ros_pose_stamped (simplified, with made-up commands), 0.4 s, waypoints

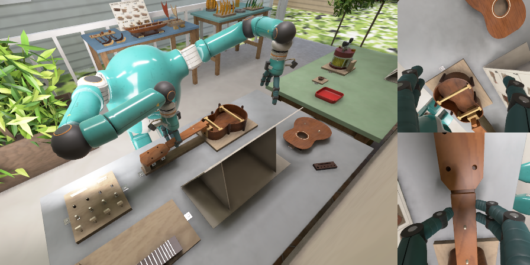R 360 -57 81, -2 1 -100, -100 -1 2, 31, tips 0 -24 145, 12 24 147, -12 24 146. L 470 379 199, 0 0 -100, 82 -58 0, 126, tips 0 75 145, 12 -74 147, -12 -74 147. Base. Camera 882 -293 646, -60 42 -68, 60 80 -3
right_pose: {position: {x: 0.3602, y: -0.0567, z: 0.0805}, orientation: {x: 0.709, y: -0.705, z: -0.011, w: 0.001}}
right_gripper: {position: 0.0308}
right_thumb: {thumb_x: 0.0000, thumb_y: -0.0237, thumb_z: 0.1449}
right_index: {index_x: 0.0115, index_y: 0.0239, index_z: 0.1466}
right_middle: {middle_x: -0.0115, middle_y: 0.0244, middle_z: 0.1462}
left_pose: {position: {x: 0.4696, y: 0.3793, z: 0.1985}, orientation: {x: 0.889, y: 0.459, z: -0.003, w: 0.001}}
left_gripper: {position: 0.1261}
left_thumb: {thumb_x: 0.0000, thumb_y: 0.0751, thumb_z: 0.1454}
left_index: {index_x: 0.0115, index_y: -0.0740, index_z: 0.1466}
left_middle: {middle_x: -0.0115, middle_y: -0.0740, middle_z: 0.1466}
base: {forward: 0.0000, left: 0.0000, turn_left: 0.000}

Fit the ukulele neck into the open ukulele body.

right_pose: {position: {x: 0.3596, y: -0.0556, z: 0.0699}, orientation: {x: 0.709, y: -0.705, z: -0.010, w: 0.001}}
right_gripper: {position: 0.0161}
right_thumb: {thumb_x: 0.0000, thumb_y: 0.0022, thumb_z: 0.1333}
right_index: {index_x: 0.0115, index_y: 0.0024, index_z: 0.1386}
right_middle: {middle_x: -0.0115, middle_y: 0.0044, middle_z: 0.1390}
left_pose: {position: {x: 0.4692, y: 0.3797, z: 0.1991}, orientation: {x: 0.889, y: 0.459, z: -0.003, w: 0.001}}
base: {forward: 0.0002, left: -0.0001, turn_left: 0.000}
